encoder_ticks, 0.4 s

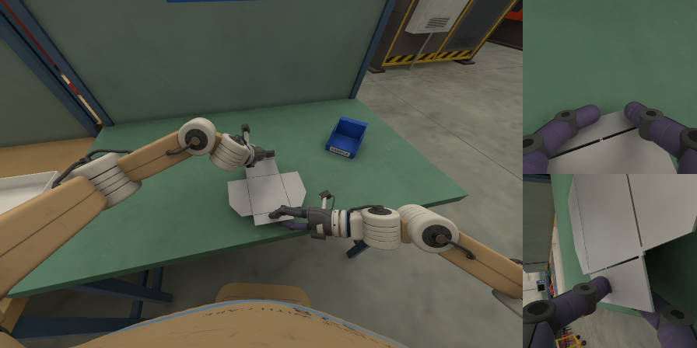R joints 28 43 -51 127 -37 -16 -128, 312 -22 42, 24 88 -41, -11 -40 -91, 0, tips 0 -7 145, 0 6 146. L joints 65 13 -66 90 -57 -55 -136, 541 25 46, 67 -28 -69, -7 -94 32, 19, tips 0 20 146, 0 -16 145. Torso joints 462. Base. Head 3 50. Camera 99 4 477, 64 3 -77, 5 -100 0
2364,2536,1467,3498,1627,1863,596,0,0,-7,145,0,6,146,2792,2195,1297,3074,1395,1420,503,19,0,20,146,0,-16,145,462,0,0,2048,2082,2616

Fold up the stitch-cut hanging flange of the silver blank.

2367,2535,1466,3499,1623,1861,599,0,0,7,138,0,-15,134,2790,2197,1383,2988,1316,1594,505,28,0,21,146,0,-24,149,462,0,0,2048,2082,2615
